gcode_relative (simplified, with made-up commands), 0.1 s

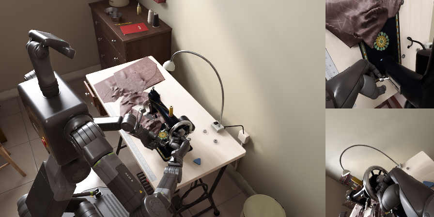R 432 -220 945, 26 97 0, 97 -26 0, 0, tips 21 44 80, 17 51 125, 6 44 75, -10 40 66, -22 38 60. L 416 -153 826, 41 -89 -21, -23 -32 92, 13, tips 15 -27 124, 15 -67 125, 6 -43 74, -10 -40 66, -21 -39 60. Base. Camera -204 -904 1967, 47 57 -67, 77 -63 0

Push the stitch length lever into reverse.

T1 G91 G1 X20.2 Y-3.5 Z-2.3
T2 G91 G1 X0.3 Y-0.1 Z-0.2 A0.0 B0.0 C0.0 S13.2
